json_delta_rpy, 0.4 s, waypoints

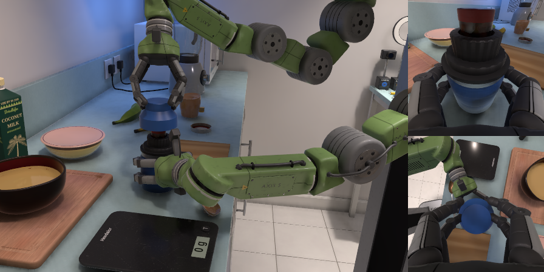R 652 22 213, 7 45 -89, 99 -16 -1, 41, tips 18 -29 146, 18 29 146, -18 34 147, -18 -33 147. L 650 0 52, 25 -93 -28, -97 -26 -1, 73, tips 18 44 146, 18 -45 147, -18 -48 147, -18 46 147. Base. Camera 745 843 437, -22 -91 -34, -97 22 4

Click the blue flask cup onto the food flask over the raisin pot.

{"right": {"position": {"x": 0.1, "y": 0.1, "z": 0.2}, "thumb": {"thumb_x": 0.0, "thumb_y": -0.5, "thumb_z": -0.1}, "index": {"index_x": 0.0, "index_y": 0.8, "index_z": -0.1}, "middle": {"middle_x": 0.0, "middle_y": -31.0, "middle_z": -10.0}, "ring": {"ring_x": 0.0, "ring_y": 29.0, "ring_z": -9.0}}, "left": {"position": {"x": -0.4, "y": 1.2, "z": -0.2}, "rotation": {"roll": -0.2, "pitch": -0.1, "yaw": 0.0}, "grip": 0.46, "thumb": {"thumb_x": 0.6, "thumb_y": -28.4, "thumb_z": -4.9}, "index": {"index_x": 1.0, "index_y": 46.8, "index_z": -14.9}, "middle": {"middle_x": 1.0, "middle_y": 48.0, "middle_z": -13.9}, "ring": {"ring_x": 1.0, "ring_y": -48.1, "ring_z": -11.6}}}
